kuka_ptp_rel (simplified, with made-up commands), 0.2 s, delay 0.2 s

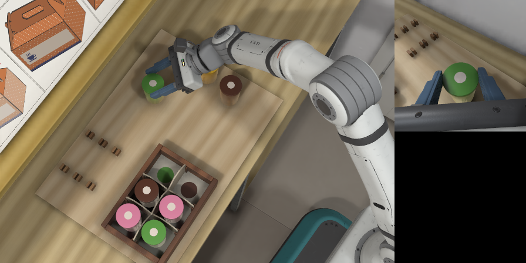R joints 13 44 93 -99 -48 -125, 750 6 88, 54 63 -56, 76 -65 0, 53. Torso joints 422. Base. Camera 313 392 1334, 21 -27 -94, -79 -62 0

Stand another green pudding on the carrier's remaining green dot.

PTP_REL {A1 -0.06, A2 -1.17, A3 0.14, A4 -0.84, A5 -0.12, A6 1.33}
GRIP(45.3)
